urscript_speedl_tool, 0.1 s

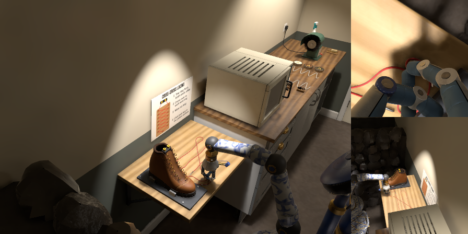R 245 1209 1258, 5 100 6, -60 8 -80, 10, tips 0 28 98, 6 1 146, -6 1 146. Base. Camera 2038, 3 54 84, 100 -5 0

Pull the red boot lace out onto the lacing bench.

speedl(in_tool([0.001, -0.024, -0.018, 0.00, 0.00, 0.00]), a=5)
rq_move(255)
set_thumb([0.000, 0.000, 0.000])
set_index([0.000, 0.000, 0.000])
set_middle([0.000, 0.000, 0.000])
set_base([0.000, 0.000, 0.00])
